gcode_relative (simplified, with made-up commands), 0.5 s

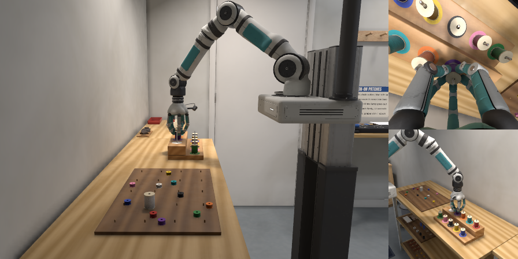R 524 -310 113, 0 0 -100, 44 90 0, 27, tips 0 -20 147, 19 -6 147, 12 17 147, -14 18 147, -20 -6 147. Base. Camera 455 1190 396, -1 -98 -18, -100 1 1

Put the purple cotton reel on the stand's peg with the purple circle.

G91 G1 X0.0 Y0.0 Z0.0 A0.0 B0.0 C0.0 S33.7
M100 (thumb) 0.0 -6.7 1.3
M100 (index) 7.6 -3.5 1.5
M100 (middle) 4.7 6.6 1.4
M100 (ring) -4.3 6.2 1.4
M100 (little) -7.8 -2.4 1.5
